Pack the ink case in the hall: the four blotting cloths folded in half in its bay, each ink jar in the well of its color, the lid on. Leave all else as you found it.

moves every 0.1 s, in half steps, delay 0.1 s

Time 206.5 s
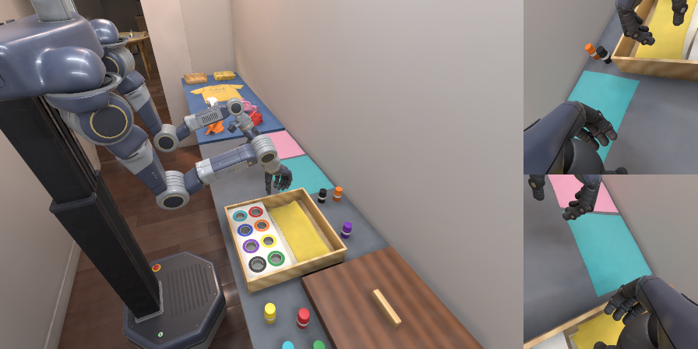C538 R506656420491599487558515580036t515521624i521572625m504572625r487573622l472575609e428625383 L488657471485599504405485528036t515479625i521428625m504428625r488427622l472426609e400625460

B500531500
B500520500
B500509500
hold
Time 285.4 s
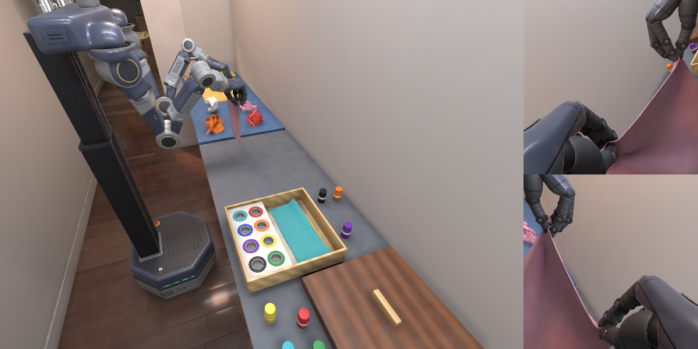C538 R470605498519594527556467576000t515541625i522549625m509552627r488547621l473549610e401625464 L452605550531595491409533526000t515450621i522443627m504445625r487452622l473450609e379622527

hold
hold
hold
hold
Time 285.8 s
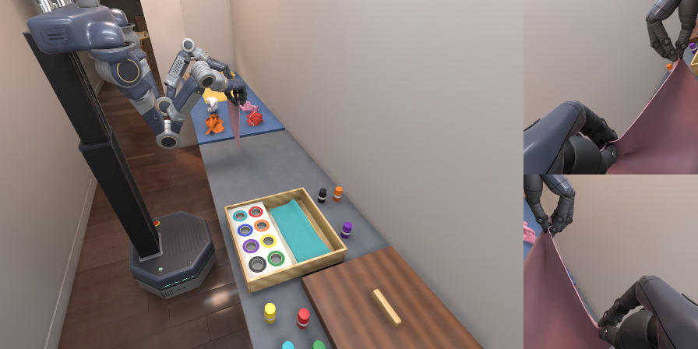C538 R470605498519594527556467576000t515541625i522549625m509552627r488547621l473549610e401625464 L452605550531595491409533526000t515450621i522443627m504445625r487452622l473450609e379622527

hold
hold
hold
hold
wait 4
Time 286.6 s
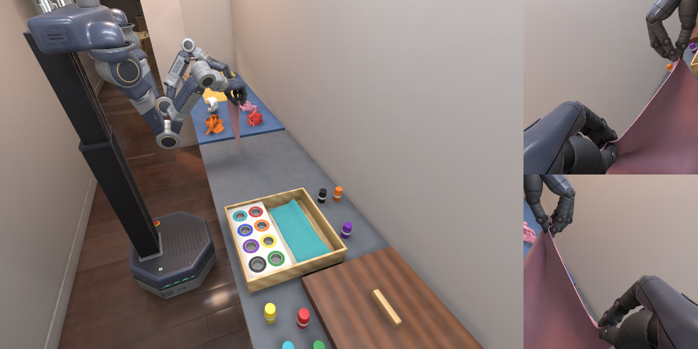C538 R470605498519594527556467576000t515541625i522549625m509552627r488547621l473549610e401625464 L452605550531595491409533526000t515450621i522443627m504445625r487452622l473450609e379622527

hold
hold
hold
hold
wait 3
